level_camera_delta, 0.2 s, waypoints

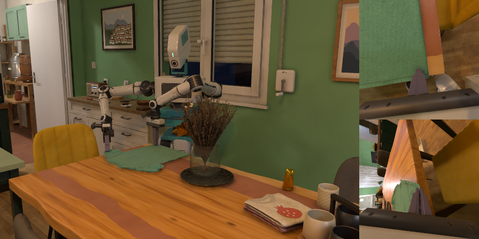R -432 569 1862, 18 56 -81, -12 83 55, 3. L -152 565 2000, 0 100 0, -69 0 72, 0. Base. Camera 1342, 0 20 98, 100 0 0

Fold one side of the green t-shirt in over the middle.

R500500500500500500497 L501502499501500500500 B500500500
